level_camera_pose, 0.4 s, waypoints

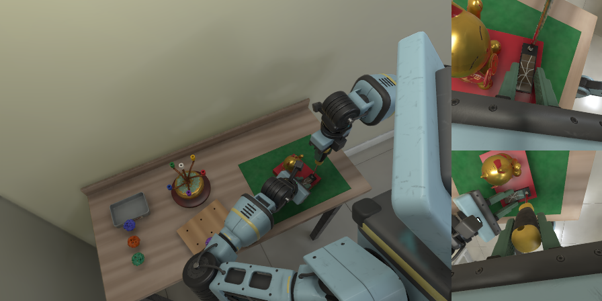R 249 787 470, 0 100 -1, 83 1 55, 33. L 211 944 444, 56 70 45, 61 2 -79, 25. Base. Camera 1769, -6 84 53, 100 7 0
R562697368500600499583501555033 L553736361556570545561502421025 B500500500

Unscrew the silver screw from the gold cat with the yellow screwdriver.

R562697367498600499595501470015 L553736361556570545561502421020
